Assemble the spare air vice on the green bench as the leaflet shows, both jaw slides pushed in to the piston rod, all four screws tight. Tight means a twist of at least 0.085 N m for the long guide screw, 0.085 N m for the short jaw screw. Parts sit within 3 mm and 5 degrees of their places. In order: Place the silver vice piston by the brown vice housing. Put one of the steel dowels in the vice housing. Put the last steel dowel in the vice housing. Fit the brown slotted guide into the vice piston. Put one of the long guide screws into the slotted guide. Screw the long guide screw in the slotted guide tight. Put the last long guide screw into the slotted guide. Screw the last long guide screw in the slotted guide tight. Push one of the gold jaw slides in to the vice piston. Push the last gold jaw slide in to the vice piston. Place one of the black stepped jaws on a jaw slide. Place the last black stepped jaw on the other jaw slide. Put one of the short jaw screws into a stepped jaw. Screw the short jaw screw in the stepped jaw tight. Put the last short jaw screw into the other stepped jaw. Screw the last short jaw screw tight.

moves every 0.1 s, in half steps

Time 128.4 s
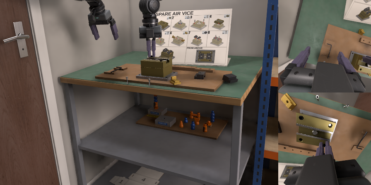C520 R510573553500600500402500520009e568468519 L459553579516593534591500459094e399474491

R501500502500608500500
R501502502500608500500
R501502502500608500500
R503502501500610500500
R503502501500610500500
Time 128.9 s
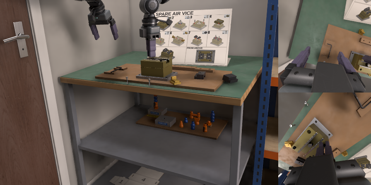C520 R510573553500600500468500595009e566477507 L459553579515593534591500459094e399474491

R503502501500608500500
R503502501500608500500
R502502499499608498500
R502502499499608498500e473524453
R502502499500608500500
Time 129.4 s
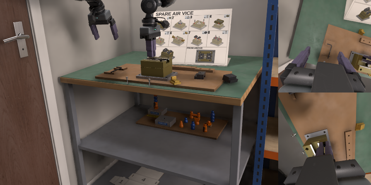C520 R510573554500600500565500576009e559485494 L459553579515593534591500459094e399474491

R502502499500608500500
R501502497499608498500
R501502497499608498500
R501502497500610500500
R501502497500610500500
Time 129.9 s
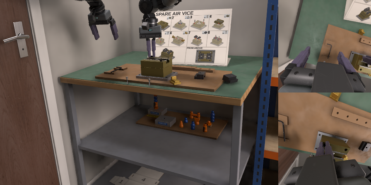C520 R511573554501600500600499493009e551490481 L459553579515593534591500459094e400474491

R501502497500608500500
R499502498500608500500
R499502498500608500500
R499502498500610500500e477502481
R499502498500612500500
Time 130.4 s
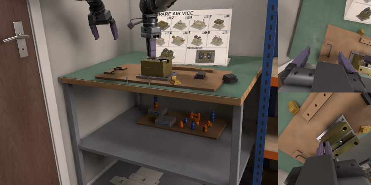C520 R511573553500600500545500411009e543492473 L459553579515593534591500459094e400474491

R500502500500610500500
R499502498499610498500
R499502498501610497500
R497502499501608497500
R497502499500608500500e467496503
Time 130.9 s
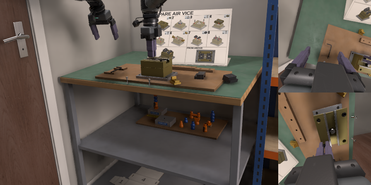C520 R511573553500600500438500422009e534491471 L459553579515593534591500459094e399474491

R498502501500610500500
R498502501500610500500
R498502501499598498500
R500502500499558498500
hold
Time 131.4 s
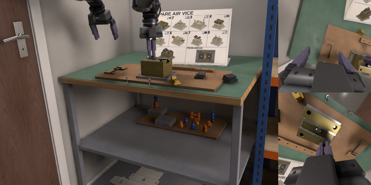C520 R511573553499600499401499488008e524490472 L459553580515593534591500459094e399474491

hold
R502500499
hold
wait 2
R502500499500500500524
hold
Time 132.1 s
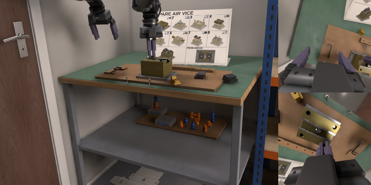C520 R511573553499600499401499489008e524490472 L459553580515593534591500459094e399474491

hold
hold
hold
hold
hold
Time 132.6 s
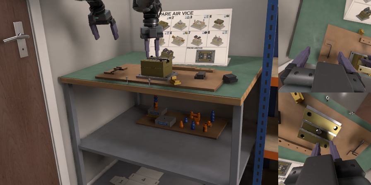C520 R511573553499600499401499489032e524490472 L459553579516593534591500459094e400474491

hold
R498496501
R501478497502498499500
R506460490504498500500
R521470460514494504500
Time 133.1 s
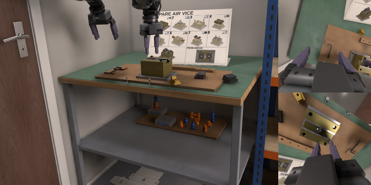C520 R511568552500600501401500488032e526490470 L459553579516593534591500459094e399474491

R535488426521488508500
R545500407526484508500e470472346
R548502407528484504500e451452353
R550504411528486504500e435438373
R548510412526486505500e440436401
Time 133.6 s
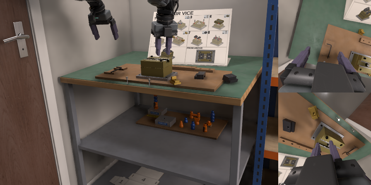C520 R523567530492597523403498474032e517481433 L459553579516593534591500459094e400474491

R539530424524488505500e466456439
R526552445518492503500e494480471
R512558472510496501500
R504552491
R500532500
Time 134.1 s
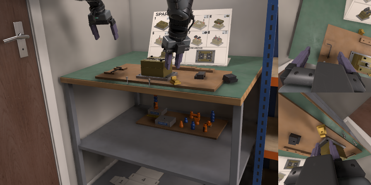C520 R529579517488593535405500468032e514476426 L459553579516593534591500459094e400474491

hold
hold
hold
R503510501
R505522501501498502500
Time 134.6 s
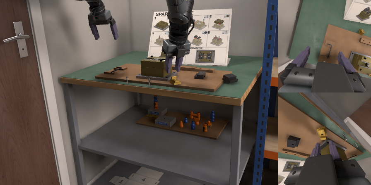C520 R529582517488593535405500468032e514477427 L459553579516593534591500459094e400474491

R505524501
R503522501
R500520500
R500518500
R500512500
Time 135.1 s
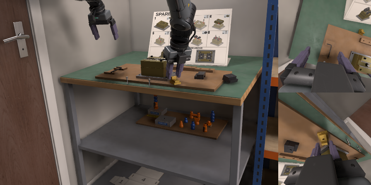C520 R530587517487593536406500467032e516480430 L459553579516593534591500459094e400474491

hold
hold
hold
R500500500500500500468
hold
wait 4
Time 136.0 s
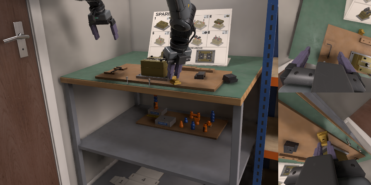C520 R530588517487593536406500467020e516480431 L459553579516593534591500459094e400474491

hold
hold
R500486500
R500462500e495488480
R500440500e492482470
R500424500
